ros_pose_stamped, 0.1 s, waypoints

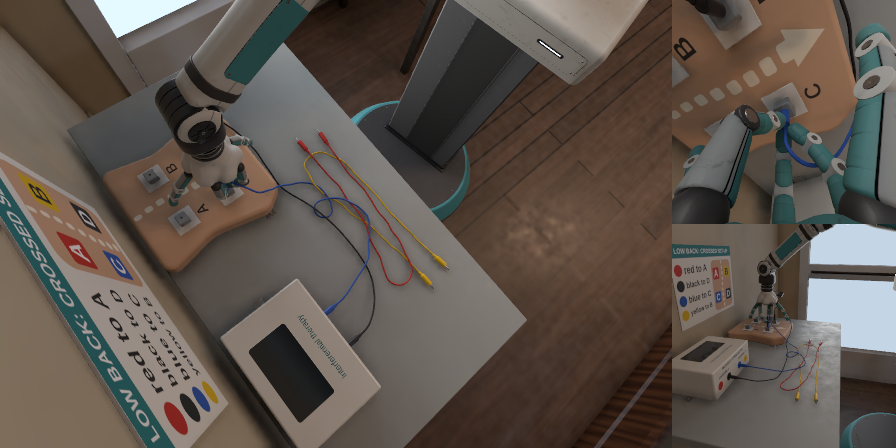R 706 -202 104, 0 -1 -100, 7 100 0, 6, tips 0 -11 145, 98 -32 141, 7 9 145, -6 8 145, -98 -32 141. Base. Camera 828 105 804, -29 -10 -95, -64 76 11
pose: {position: {x: 0.7058, y: -0.2016, z: 0.1035}, orientation: {x: 0.034, y: 0.999, z: -0.003, w: 0.002}}
gripper: {position: 0.0060}
thumb: {thumb_x: 0.0000, thumb_y: -0.0109, thumb_z: 0.1449}
index: {index_x: 0.0976, index_y: -0.0317, index_z: 0.1407}
middle: {middle_x: 0.0070, middle_y: 0.0094, middle_z: 0.1448}
ring: {ring_x: -0.0064, ring_y: 0.0082, ring_z: 0.1450}
little: {little_x: -0.0976, little_y: -0.0317, little_z: 0.1406}
base: {forward: 0.0000, left: 0.0000, turn_left: 0.000}

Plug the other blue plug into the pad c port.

pose: {position: {x: 0.7059, y: -0.2018, z: 0.1051}, orientation: {x: 0.036, y: 0.999, z: 0.000, w: -0.004}}
gripper: {position: 0.0511}
thumb: {thumb_x: 0.0000, thumb_y: -0.0342, thumb_z: 0.1468}
index: {index_x: 0.1122, index_y: -0.0362, index_z: 0.1296}
middle: {middle_x: 0.0200, middle_y: 0.0274, middle_z: 0.1468}
ring: {ring_x: -0.0204, ring_y: 0.0282, ring_z: 0.1468}
little: {little_x: -0.1116, little_y: -0.0367, little_z: 0.1296}
base: {forward: 0.0001, left: 0.0000, turn_left: 0.000}
